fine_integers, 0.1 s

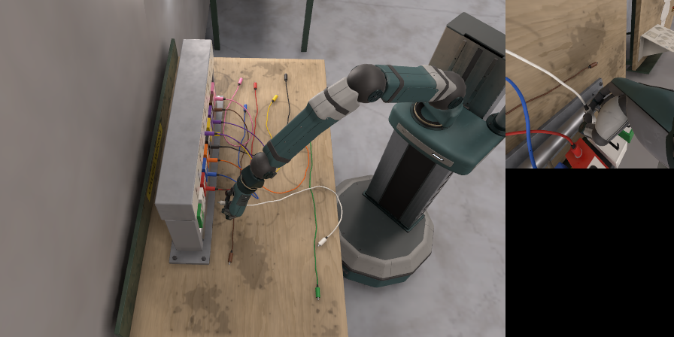R 714 -269 111, 17 -70 -70, 68 59 -42, 2, tips 18 34 106, 18 58 108, 6 45 62. Base. Camera 1082 281 1340, -36 -40 -84, -74 67 0
71387,-26894,11053,8698,24004,-8953,221,1813,3422,10623,1838,5782,10818,648,4505,6243,0,0,0

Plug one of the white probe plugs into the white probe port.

72201,-27589,11011,8833,23868,-8981,0,1891,4419,10115,2058,4653,10118,651,4479,6261,-2,0,-4
